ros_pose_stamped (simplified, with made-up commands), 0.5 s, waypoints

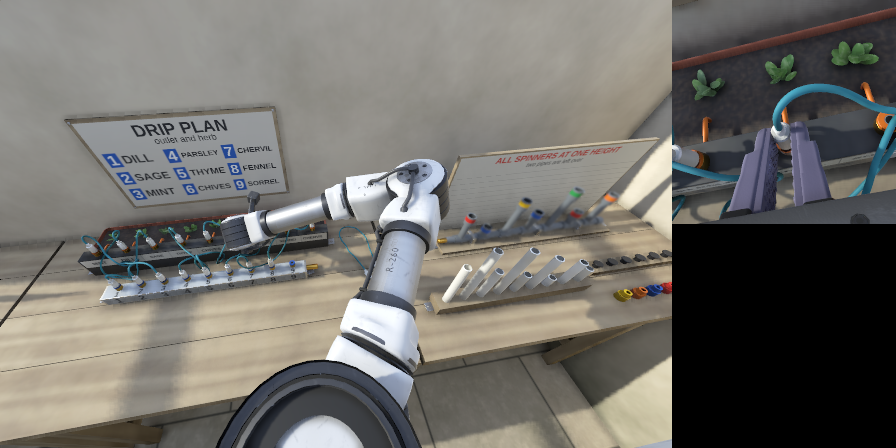R 778 135 109, 70 1 -72, 1 -100 0, 12. Base. Head -9 46. Camera 249 -12 658, 68 -11 -72, -15 -99 0
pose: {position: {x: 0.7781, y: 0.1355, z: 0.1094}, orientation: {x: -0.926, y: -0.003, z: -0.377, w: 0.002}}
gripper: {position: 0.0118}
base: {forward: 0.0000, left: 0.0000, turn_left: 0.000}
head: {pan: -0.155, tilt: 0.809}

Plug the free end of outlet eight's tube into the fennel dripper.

pose: {position: {x: 0.7775, y: 0.1357, z: 0.1090}, orientation: {x: -0.930, y: -0.002, z: -0.367, w: 0.001}}
gripper: {position: 0.0298}
base: {forward: -0.0001, left: 0.0001, turn_left: 0.001}
